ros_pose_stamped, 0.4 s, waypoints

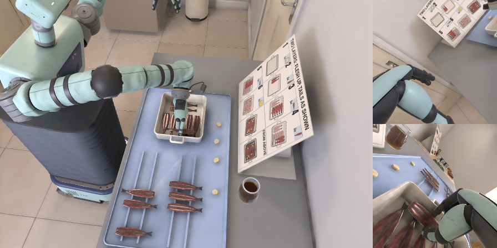R 593 -121 36, 2 -27 -96, 7 -96 28, 11, tips 13 23 104, 13 56 105, 6 37 59. L 434 323 225, 0 0 -100, -100 0 0, 81, tips 13 10 103, 18 -89 104, 3 -90 105. Base. Camera 725 -654 827, -12 58 -81, 98 20 0
right_pose: {position: {x: 0.5931, y: -0.1207, z: 0.0360}, orientation: {x: 0.990, y: 0.034, z: 0.008, w: 0.139}}
right_gripper: {position: 0.0114}
right_thumb: {thumb_x: 0.0125, thumb_y: 0.0225, thumb_z: 0.1045}
right_index: {index_x: 0.0125, index_y: 0.0564, index_z: 0.1053}
right_middle: {middle_x: 0.0055, middle_y: 0.0366, middle_z: 0.0588}
left_pose: {position: {x: 0.4340, y: 0.3231, z: 0.2247}, orientation: {x: 0.707, y: -0.707, z: -0.001, w: 0.001}}
left_gripper: {position: 0.0806}
left_thumb: {thumb_x: 0.0128, thumb_y: 0.0103, thumb_z: 0.1033}
left_index: {index_x: 0.0178, index_y: -0.0891, index_z: 0.1042}
left_middle: {middle_x: 0.0034, middle_y: -0.0896, middle_z: 0.1052}
base: {forward: 0.0000, left: 0.0000, turn_left: 0.000}

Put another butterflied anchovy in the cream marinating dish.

right_pose: {position: {x: 0.5935, y: -0.1222, z: 0.0316}, orientation: {x: 0.990, y: 0.034, z: 0.008, w: 0.139}}
right_gripper: {position: 0.0000}
right_thumb: {thumb_x: 0.0126, thumb_y: 0.0263, thumb_z: 0.1037}
right_index: {index_x: 0.0129, index_y: 0.0528, index_z: 0.1045}
right_middle: {middle_x: 0.0055, middle_y: 0.0364, middle_z: 0.0591}
left_pose: {position: {x: 0.4340, y: 0.3231, z: 0.2246}, orientation: {x: 0.707, y: -0.707, z: -0.001, w: 0.001}}
base: {forward: 0.0000, left: 0.0002, turn_left: 0.000}
